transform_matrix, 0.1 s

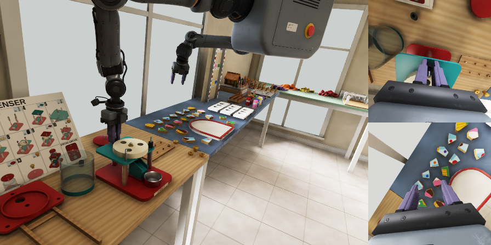R 626 27 281, 36 -10 -93, -25 -97 0, 57. L 225 515 137, 0 1 -100, 51 -86 -1, 17. Base. Camera -614 739 550, 79 -51 -35, -50 -86 12
right matrix: 0.896 -0.254 0.364 0.626 -0.235 -0.967 -0.097 0.027 0.377 0.001 -0.926 0.281; gripper: 0.057
left matrix: 0.862 0.507 -0.004 0.225 0.508 -0.862 0.007 0.515 0.000 -0.009 -1.000 0.137; gripper: 0.017
base: 0.000 0.000 0.000

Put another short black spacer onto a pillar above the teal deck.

right matrix: 0.896 -0.254 0.364 0.626 -0.235 -0.967 -0.097 0.027 0.377 0.001 -0.926 0.280
left matrix: 0.862 0.507 -0.004 0.225 0.507 -0.862 0.007 0.515 0.000 -0.008 -1.000 0.136; gripper: 0.031
